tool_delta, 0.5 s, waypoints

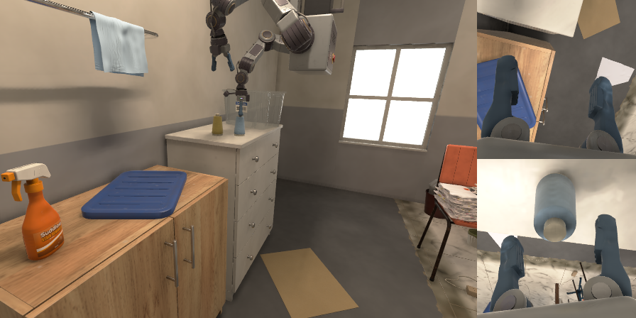R 16 129 1358, 0 100 0, -1 0 100, 72. L -69 -79 1100, 14 94 31, 91 0 -41, 72. Base. Camera 1204, 1 28 96, 100 -3 0

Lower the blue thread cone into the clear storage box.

R504500560 L500500500 B500500500
